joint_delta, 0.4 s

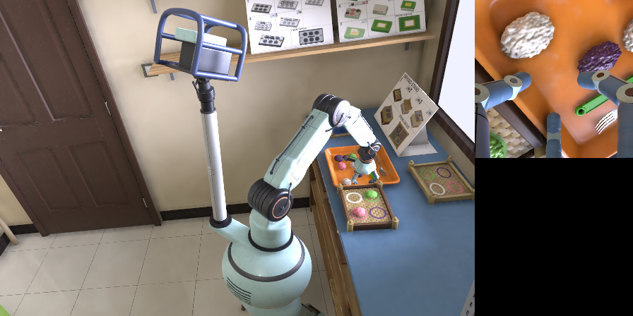R joints 11 44 94 26 29 -15, 563 -69 33, 19 16 -97, 93 -33 13, 59, tips 0 -37 146, 33 19 146, -33 19 146. Torso joints 296. Base. Camera -710 -619 1181, 55 60 -58, 66 -74 -14

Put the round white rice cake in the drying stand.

R520489530520492460503t500498500i500500500m497498501 B500500500
